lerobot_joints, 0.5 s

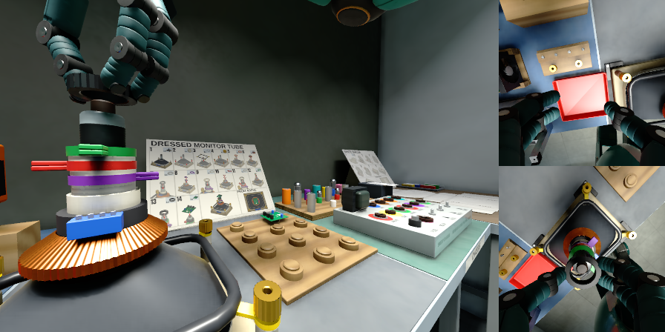R joints 138 28 -63 98 112 -101 -144, 342 94 265, 1 0 -100, -36 -93 0, 35, tips 0 -26 145, 12 26 146, -12 26 147. L joints 131 112 -78 131 -62 99 -30, 346 333 228, 0 0 -100, 17 -99 0, 53, tips 0 36 145, 12 -34 146, -12 -35 147. Torso joints 365. Base. Head -7 2. Camera 183 -11 197, 99 -12 -4, -12 -99 0
{"right_j1.pos": 137.8, "right_j2.pos": 28.0, "right_j3.pos": -63.4, "right_j4.pos": 97.9, "right_j5.pos": 112.5, "right_j6.pos": -100.8, "right_j7.pos": -144.5, "right_grip.pos": 28, "right_thumb_x.pos": 0.0, "right_thumb_y.pos": -26.3, "right_thumb_z.pos": 145.4, "right_index_x.pos": 11.5, "right_index_y.pos": 25.8, "right_index_z.pos": 146.3, "right_middle_x.pos": -11.5, "right_middle_y.pos": 26.1, "right_middle_z.pos": 146.7, "left_j1.pos": 131.4, "left_j2.pos": 111.5, "left_j3.pos": -77.9, "left_j4.pos": 130.7, "left_j5.pos": -62.3, "left_j6.pos": 99.0, "left_j7.pos": -30.4, "left_grip.pos": 42, "left_thumb_x.pos": 0.0, "left_thumb_y.pos": 35.7, "left_thumb_z.pos": 145.3, "left_index_x.pos": 11.5, "left_index_y.pos": -34.2, "left_index_z.pos": 146.5, "left_middle_x.pos": -11.5, "left_middle_y.pos": -34.8, "left_middle_z.pos": 146.8, "t1.pos": 365.4, "forward.pos": 0.0, "left.pos": 0.0, "turn_left.pos": 0.0, "pan.pos": -6.9, "tilt.pos": 2.1}

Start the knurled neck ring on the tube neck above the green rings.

{"right_j1.pos": 135.6, "right_j2.pos": 27.7, "right_j3.pos": -64.5, "right_j4.pos": 100.1, "right_j5.pos": 110.3, "right_j6.pos": -99.1, "right_j7.pos": -143.3, "right_grip.pos": 16, "right_thumb_x.pos": 0.0, "right_thumb_y.pos": -14.3, "right_thumb_z.pos": 141.9, "right_index_x.pos": 11.5, "right_index_y.pos": 17.7, "right_index_z.pos": 144.6, "right_middle_x.pos": -11.5, "right_middle_y.pos": 15.8, "right_middle_z.pos": 144.1, "left_j1.pos": 131.4, "left_j2.pos": 111.5, "left_j3.pos": -77.8, "left_j4.pos": 130.7, "left_j5.pos": -62.3, "left_j6.pos": 99.1, "left_j7.pos": -30.4, "left_grip.pos": 43, "left_thumb_x.pos": 0.0, "left_thumb_y.pos": 35.3, "left_thumb_z.pos": 145.4, "left_index_x.pos": 11.5, "left_index_y.pos": -33.7, "left_index_z.pos": 146.5, "left_middle_x.pos": -11.5, "left_middle_y.pos": -34.2, "left_middle_z.pos": 146.9, "t1.pos": 365.4, "forward.pos": 0.0, "left.pos": -0.1, "turn_left.pos": 0.0, "pan.pos": -6.9, "tilt.pos": 2.1}
